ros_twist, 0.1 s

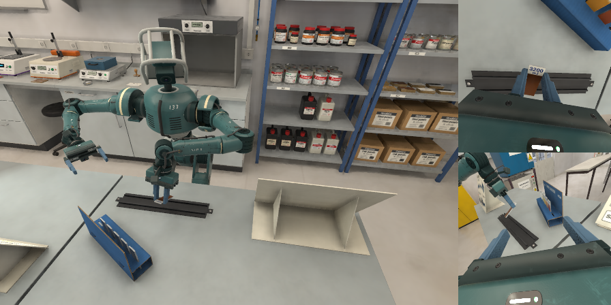R 442 -184 168, 52 82 -22, 84 -54 0, 110. L 499 146 103, 22 -11 -97, -10 -99 9, 29. Base. Camera 1051 521 751, -81 -16 -57, -21 98 2

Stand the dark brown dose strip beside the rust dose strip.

right_twist: {linear: {x: 0.000, y: 0.000, z: 0.000}, angular: {x: 0.00, y: 0.00, z: 0.00}}
right_gripper: {position: 0.110}
left_twist: {linear: {x: 0.043, y: -0.104, z: 0.047}, angular: {x: -0.12, y: -0.66, z: -0.20}}
left_gripper: {position: 0.021}
cmd_vel: {linear: {x: 0.000, y: 0.000}, angular: {z: 0.00}}
